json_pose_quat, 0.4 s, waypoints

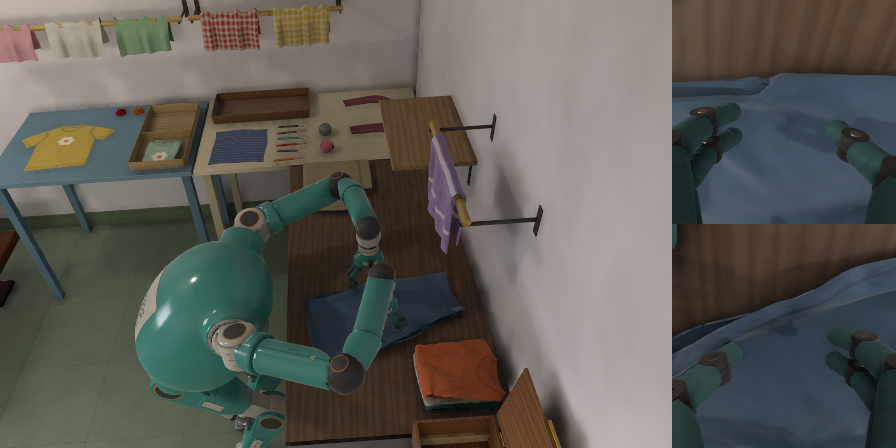R 497 -114 834, 0 0 -100, -99 -12 0, 70, tips 0 -44 146, 12 43 147, -12 42 147. L 476 71 839, 0 -1 -100, 99 11 0, 70, tips 0 44 146, 12 -43 147, -12 -43 147. Base. Camera 386 -1122 2170, 0 74 -67, 100 -4 -5
{"right": {"position": [0.497, -0.114, 0.834], "rotation": [0.002, 0.747, -0.665, 0.000], "gripper": 0.070, "thumb": [0.000, -0.044, 0.146], "index": [0.012, 0.043, 0.147], "middle": [-0.012, 0.042, 0.147]}, "left": {"position": [0.476, 0.071, 0.839], "rotation": [0.002, 0.669, 0.744, -0.002], "gripper": 0.070, "thumb": [0.000, 0.044, 0.146], "index": [0.012, -0.043, 0.147], "middle": [-0.012, -0.043, 0.147]}, "base": [0.000, 0.000, 0.000]}

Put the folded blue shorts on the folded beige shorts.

{"right": {"position": [0.497, -0.111, 0.802], "rotation": [0.009, 0.747, -0.665, -0.006], "thumb": [0.000, -0.045, 0.146]}, "left": {"position": [0.476, 0.067, 0.803], "rotation": [-0.006, 0.667, 0.745, -0.009]}}
